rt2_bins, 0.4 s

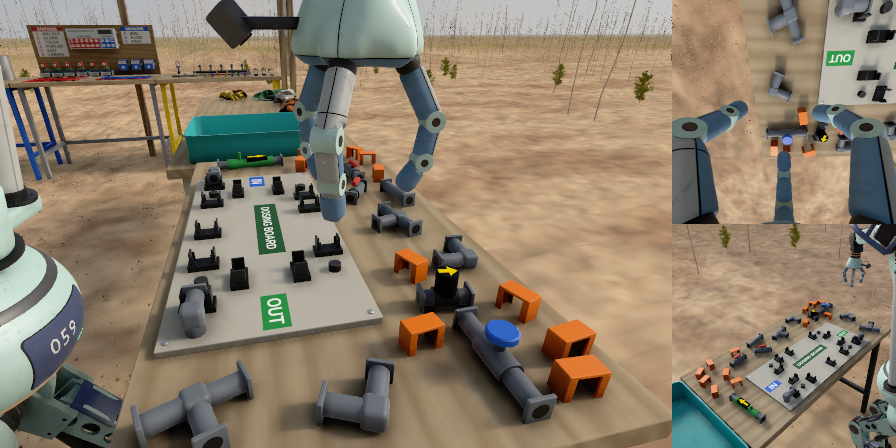R 466 -202 1089, -1 2 -100, 42 91 1, 79, tips 0 -54 146, 38 22 147, -38 22 147. Base. Camera 419 -512 1197, 9 90 -43, 99 -10 -1

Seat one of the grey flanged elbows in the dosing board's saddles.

0 139 115 44 129 130 109 144 128 135 128 121 124 126 135 124 126 128 128 128
